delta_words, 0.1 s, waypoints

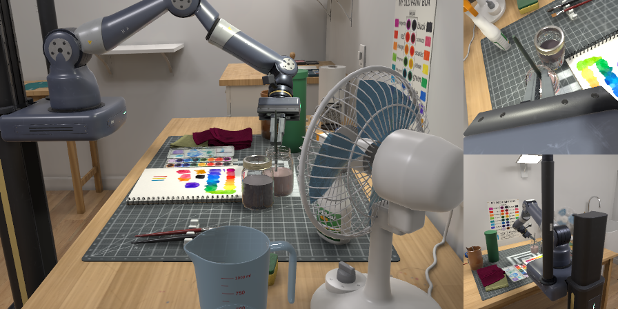R 105 338 1167, -15 71 -69, -98 1 22, 7. Base. Camera 488, -1 31 95, 100 4 0

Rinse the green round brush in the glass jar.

R right 4 up 1 near 16 tipaway 0 close 7 B499500500
